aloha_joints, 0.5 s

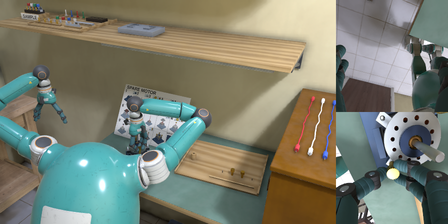R joints 120 58 -57 130 -69 101 -53, 342 -90 980, 4 -3 -100, 91 -42 5, 7, tips 0 -14 145, 12 10 146, -12 10 146. L joints 124 109 -54 121 -51 115 -37, 320 341 1095, 0 0 -100, 0 -100 0, 126, tips 0 75 145, 12 -74 147, -12 -74 147. Torso joints 377. Camera -834 -500 1815, 86 20 -46, 22 -98 0
[2.173, 1.900, -0.934, 2.119, -0.893, 2.014, -0.649, 1.00, 0.000, 0.075, 0.145, 0.012, -0.074, 0.147, -0.012, -0.074, 0.147, 2.096, 1.013, -0.993, 2.273, -1.200, 1.768, -0.923, 0.06, 0.000, -0.014, 0.145, 0.012, 0.010, 0.146, -0.012, 0.010, 0.146, 0.377]

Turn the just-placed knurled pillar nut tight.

[2.173, 1.900, -0.935, 2.119, -0.893, 2.014, -0.650, 1.00, 0.000, 0.075, 0.145, 0.012, -0.074, 0.147, -0.012, -0.074, 0.147, 2.120, 1.019, -1.028, 2.272, -1.196, 1.746, -0.798, 0.00, 0.000, 0.016, 0.128, 0.012, -0.011, 0.136, -0.012, -0.013, 0.134, 0.376]
